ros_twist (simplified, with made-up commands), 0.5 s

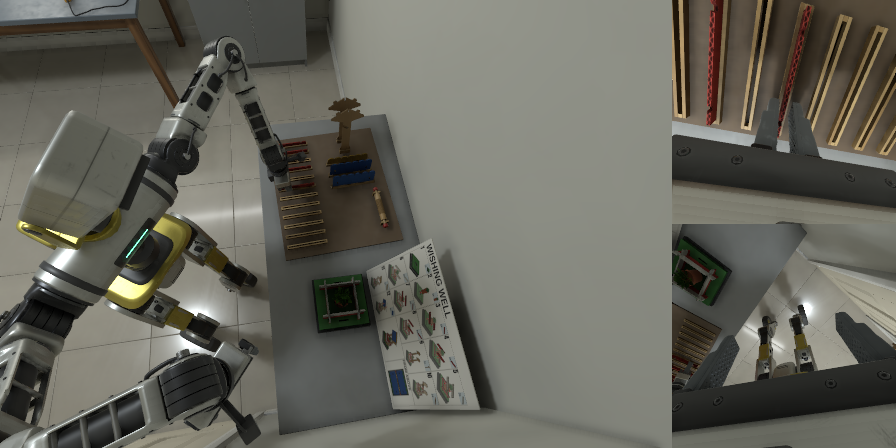R 450 -144 449, 0 0 -100, -10 -100 0, 110. L 209 445 37, 13 10 -99, 60 -80 0, 13. Base. Camera 584 -62 1123, -13 38 -92, 91 42 4

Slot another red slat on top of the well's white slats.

right_twist: {linear: {x: 0.000, y: 0.000, z: 0.000}, angular: {x: 0.00, y: 0.00, z: 0.00}}
right_gripper: {position: 0.110}
left_twist: {linear: {x: 0.000, y: 0.000, z: 0.000}, angular: {x: 0.00, y: 0.00, z: 0.00}}
left_gripper: {position: 0.000}
cmd_vel: {linear: {x: 0.000, y: 0.000}, angular: {z: 0.000}}
